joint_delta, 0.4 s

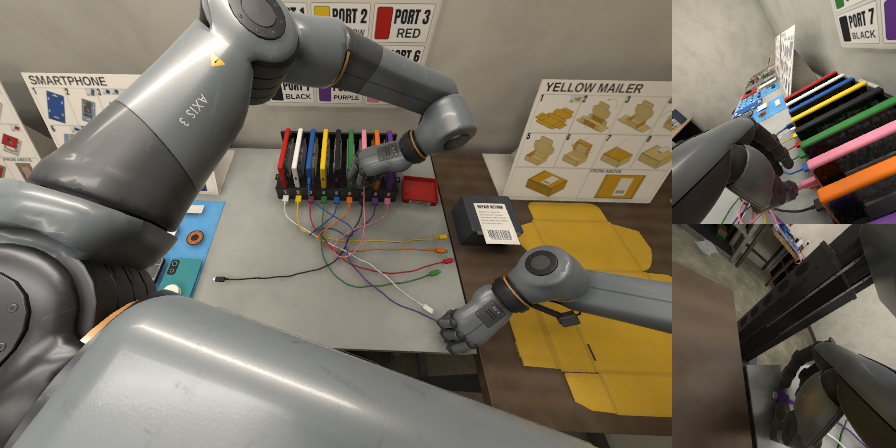R joints 79 82 -125 118 -47 48 35, 288 -182 5, 9 23 -97, -87 50 4, 8, tips 17 29 108, 25 63 109, 6 44 74, -13 41 67. L joints 102 24 -111 66 -78 105 -11, 534 84 122, 10 17 -98, 39 -91 -12, 15, tips 16 -31 124, 25 -63 125, 6 -63 125, -13 -40 67. Torso joints 636. Base. Head 18 58. Camera 117 22 577, 51 17 -84, 31 -95 0

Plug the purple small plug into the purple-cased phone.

R492493501491503495493493t500505500i500494501m500500500r500500500 L542668544756524377618500t500500500i500501499m500500500r500500499 B500500500
